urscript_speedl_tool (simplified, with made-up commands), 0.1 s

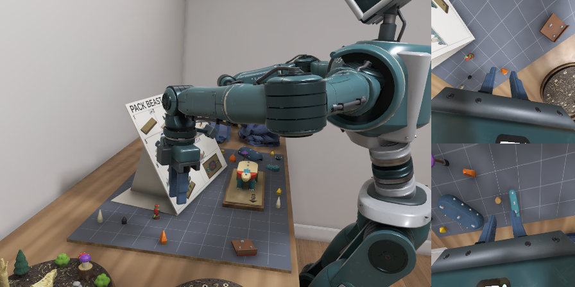R 53 393 1457, 0 100 -1, -99 0 12, 30. L -59 351 799, 1 100 0, 48 0 -88, 30. Base. Camera 461, 2 28 96, 100 -7 0

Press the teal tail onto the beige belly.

right: speedl(in_tool([-0.085, 0.084, 0.027, 0.00, 0.00, 0.00]), a=5)
right: rq_move(185)
left: speedl(in_tool([0.000, 0.000, 0.000, 0.00, 0.00, 0.00]), a=5)
left: rq_move(185)
set_base([0.000, 0.000, 0.00])
